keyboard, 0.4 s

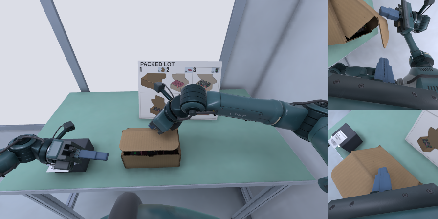R -41 388 351, -54 79 31, 51 1 86, 0. L -177 386 227, 99 16 -3, 14 -91 -38, 0. Base. Camera 572, 0 67 75, 100 0 0

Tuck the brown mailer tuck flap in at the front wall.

L> d15 r11 s18 k15 q2 j4
